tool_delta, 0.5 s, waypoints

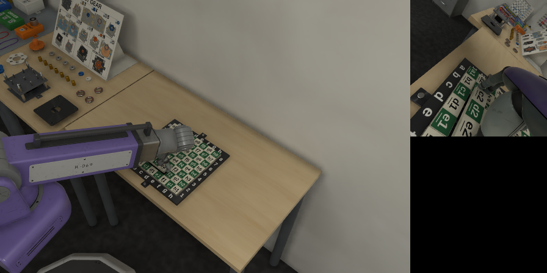R -146 1065 834, -1 100 1, -76 -1 65, 85, tips 15 -3 122, 24 97 121, 7 96 123, -8 29 64, -17 31 57. Base. Camera 1907, 2 74 67, 100 -2 0

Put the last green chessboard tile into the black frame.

R500501506499502500485t500516500i499493502m500490500r500500499l500500501
